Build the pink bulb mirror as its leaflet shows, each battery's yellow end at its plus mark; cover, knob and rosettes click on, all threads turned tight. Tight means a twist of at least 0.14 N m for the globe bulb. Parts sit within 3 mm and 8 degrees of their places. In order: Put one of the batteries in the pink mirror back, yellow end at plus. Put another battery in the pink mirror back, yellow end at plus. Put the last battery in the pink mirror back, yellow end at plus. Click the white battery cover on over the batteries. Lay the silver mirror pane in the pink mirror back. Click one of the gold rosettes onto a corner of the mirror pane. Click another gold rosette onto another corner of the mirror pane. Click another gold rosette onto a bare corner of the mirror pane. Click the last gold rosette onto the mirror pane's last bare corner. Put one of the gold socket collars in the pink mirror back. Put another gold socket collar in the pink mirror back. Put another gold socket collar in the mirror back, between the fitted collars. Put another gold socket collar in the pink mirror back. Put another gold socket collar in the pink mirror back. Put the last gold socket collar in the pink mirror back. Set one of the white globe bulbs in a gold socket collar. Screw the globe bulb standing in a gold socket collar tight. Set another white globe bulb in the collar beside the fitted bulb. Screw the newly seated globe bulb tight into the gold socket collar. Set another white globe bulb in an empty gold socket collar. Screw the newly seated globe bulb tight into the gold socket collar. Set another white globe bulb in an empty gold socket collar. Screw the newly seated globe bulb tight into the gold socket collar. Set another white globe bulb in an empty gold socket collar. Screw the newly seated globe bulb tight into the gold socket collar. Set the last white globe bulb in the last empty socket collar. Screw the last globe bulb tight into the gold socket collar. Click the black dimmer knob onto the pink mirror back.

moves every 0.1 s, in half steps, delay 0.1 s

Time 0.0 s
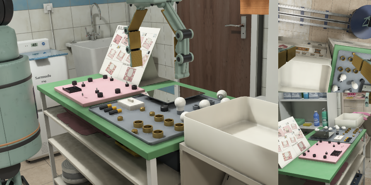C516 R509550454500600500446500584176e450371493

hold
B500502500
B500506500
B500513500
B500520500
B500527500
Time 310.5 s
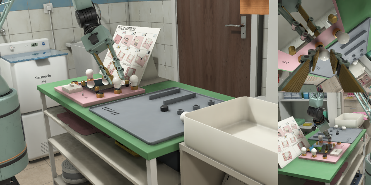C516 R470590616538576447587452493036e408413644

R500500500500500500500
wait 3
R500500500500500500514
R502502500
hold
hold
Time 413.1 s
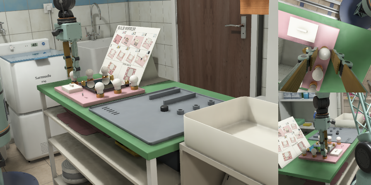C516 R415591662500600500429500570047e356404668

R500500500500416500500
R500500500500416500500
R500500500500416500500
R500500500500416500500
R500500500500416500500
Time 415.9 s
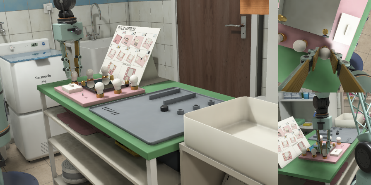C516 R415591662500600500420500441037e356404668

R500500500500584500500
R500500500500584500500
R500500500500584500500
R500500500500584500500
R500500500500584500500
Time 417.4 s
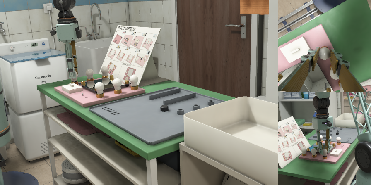C516 R415591662500600500521500598037e356404668

R498500500500584500500
R498500500500584500500
R498500502500584500500
R498500502500584500500
R498500502500582500500
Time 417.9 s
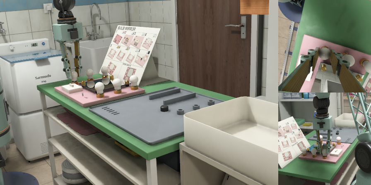C516 R415591662500600500583500555037e356404668

R498500502500584500500
R498500502500584500500
R498500502502584500500
R498500502502584500500
R498500502502584500500
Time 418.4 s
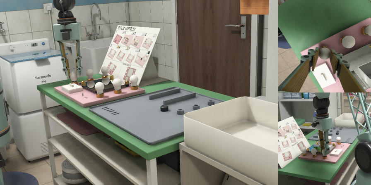C516 R415591662500600500599500488037e356404668

R500500502500584500500
R500500502500582500500
R500500502500584500500
R500500502502584500500
R500500502502584500500
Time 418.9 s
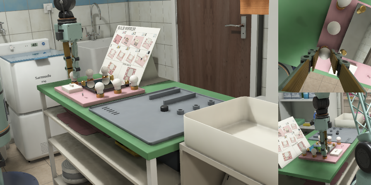C516 R415591662500600499563500422037e356404668

R500500502502584500500
R500500502500574500510
R500500502500542500500
hold
hold
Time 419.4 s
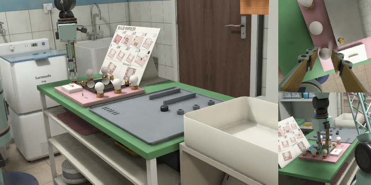C516 R415592662499600499510499400047e357405668

hold
hold
R500500500500466500500
R500500500500432500500
R500500500502416500500
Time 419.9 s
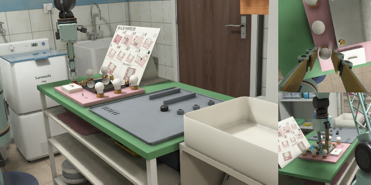C516 R415592662500600500533500406047e356405668

R500500500502414500500
R500500498500416500500
R500500500500416500500
R500500500500416500500
R500500500500416500500
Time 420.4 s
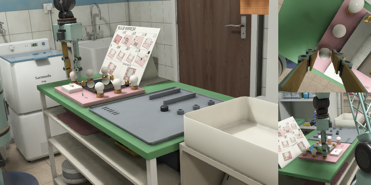C516 R415592662500600500587500450047e356404668

R500500500500416500500
R500500500500416500500
R500500500500416500500
R500500500500416500500
R500500500500416500500
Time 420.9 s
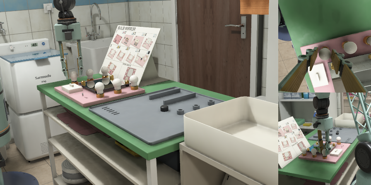C516 R415591662500600500597500526047e356404668

R500500500500416500500
R500500500500416500500
R500500500500416500500
R500500500500416500500
R500500500500418500500
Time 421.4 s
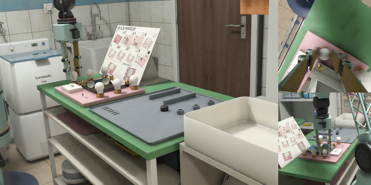C516 R415592662500600500551500586047e356404668

R500500500500418500500
R500500500500416500500
R500500500500416500500
R500500500500416500500
R500500500500416500500
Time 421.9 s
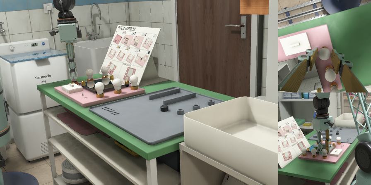C516 R415592662500600500469500595047e356404668

R500500500500416500500
R500500500500416500500
R500500500500416500500
R500500500500416500500
R500500500500416500500
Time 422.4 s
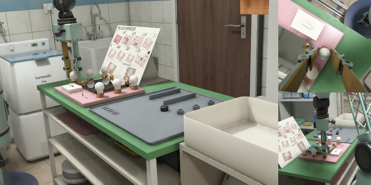C516 R415592662500600500411500545047e356404668

R500500500500416500500
R500500500500418500500
R500500500500416500500
R500500500500416500500
R500500500500416500500
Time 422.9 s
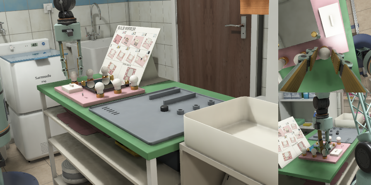C516 R415592662500600500405500469047e356404668

R500500500500416500500
R500500500500416500500
R500500500500416500500
R500500500500416500500
R500500500500428500484
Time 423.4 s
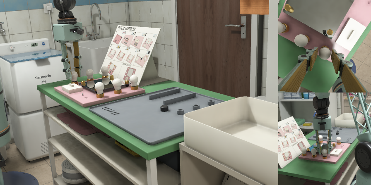C516 R415592662500600500454500411047e356405668

R500500500500458500500
hold
hold
hold
hold
R502500500500500500491
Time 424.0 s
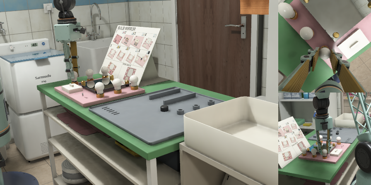C516 R414592662500600500471500404037e356404668

hold
hold
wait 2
R500500500500536500500
R500500500500570498500
R500500500500584500500
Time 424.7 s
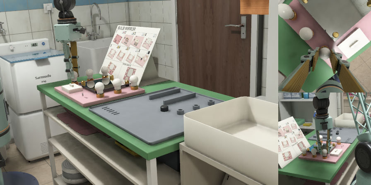C516 R414592662500600500455500411036e356404668

R502500500500584500500
R500500500500584500500
R500500500500584500500
R500500500500584500500
R500500500500584500500
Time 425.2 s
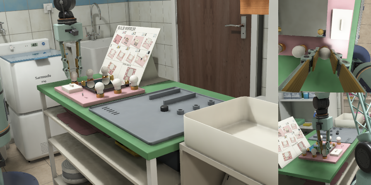C516 R415592662500600500408500461036e357405668

R500500498500584500500
R500500498500584500500
R500500498500584500500
R498500498500584500500
R498500498500584500500
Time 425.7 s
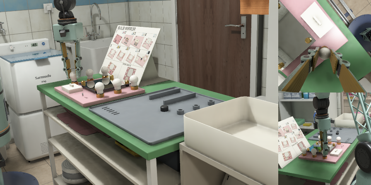C516 R415592662500600501410500544036e357405668

R498500498498584500500
R498500498498584500500
R498500500500584500500
R498500500500584500500
R498500500500584500500
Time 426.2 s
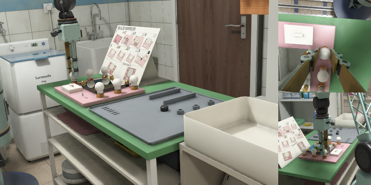C516 R415592662500600500467500594036e357405668

R498500500500584500500
R498500500500584500500
R498500500500584500500
R496500501500584500500
R498500500500584502500
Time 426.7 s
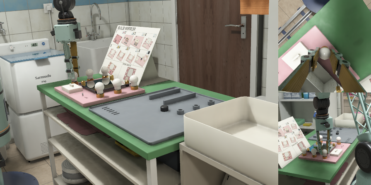C516 R415592662500600500542500591036e357405668

R498500502500584502500
R498500502500584500500
R498500502500584500500
R498500502500584500500
R498500502502584500500
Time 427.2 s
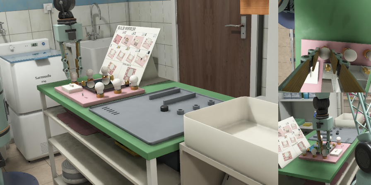C516 R415592662500600499591500542036e357405668

R498500502502584500500
R498500502502584500500
R498500502500584500500
R500500502502582500500
R500500502502582500500
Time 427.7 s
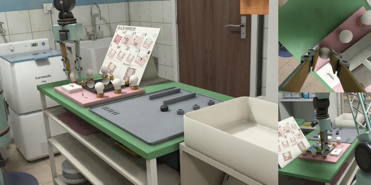C516 R415592662500600499594500465036e357405668

R500500502500584500500
R500500502500584500500
R500500502502584500500
R500500502500584498500
R500500502500574500510
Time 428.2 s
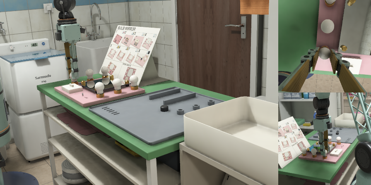C516 R414592662500600500536500407036e357405668

R500500502502544500500
hold
R500500500
hold
hold
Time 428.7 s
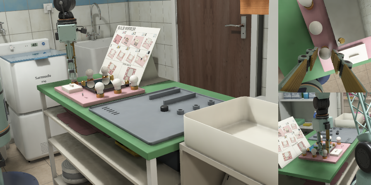C516 R415592662500600500509500400047e357405668

R500500500500466500500
R500500500500432500500
R500500500500416500500
R500500500500416500500
R500500500500418500500
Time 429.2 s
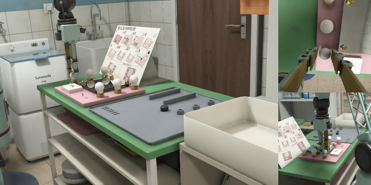C516 R415592662500600500554500416047e357405668

R500500500500418500500
R500500500500418500500
R500500500500416500500
R500500500500416500500
R500500500500418500500
